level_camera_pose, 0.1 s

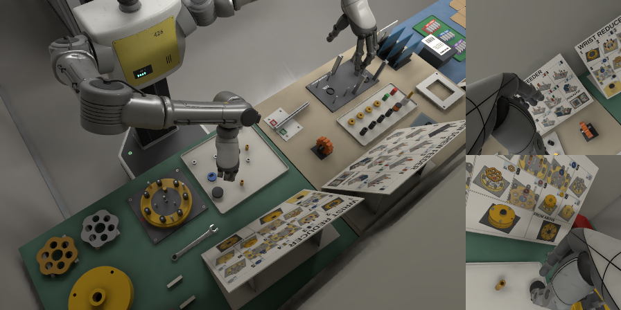R 30 913 416, -1 100 0, -2 0 -100, 12, tips 15 31 134, 16 71 136, 7 47 80, -11 44 71. L 335 620 656, 0 100 0, -60 0 80, 104, tips 9 10 133, 25 -112 135, 7 -113 135, -11 -113 131. Base. Camera 1025, 4 88 46, 100 -4 0
R507728354499600500498500400012t500500500i500500500m500500500r500500500 L584655414500600500440500580104t500500500i500500500m500500500r500500500 B500500500

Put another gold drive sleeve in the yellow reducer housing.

R515734355500600500504500400012t499500500i500499500m500500499r500500499 L583655414500600500440500580104
